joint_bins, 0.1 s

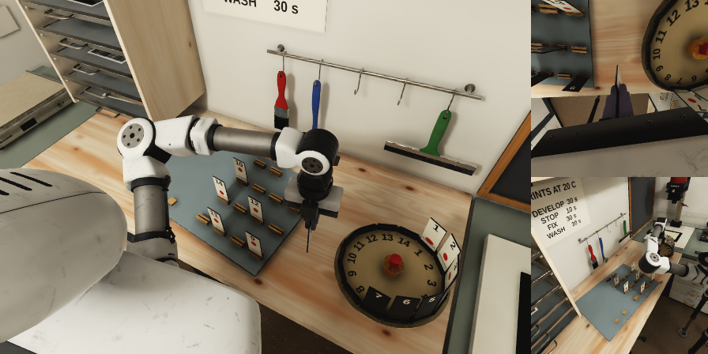R joints -36 111 69 122 61 95 -91, 548 -193 213, 1 0 -100, -1 -100 0, 2. Torso joints 646. Base. Camera 119 -261 844, 63 25 -74, 31 -95 -5

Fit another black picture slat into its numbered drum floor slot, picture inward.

138 128 127 127 127 129 88 0 129 128 128 128
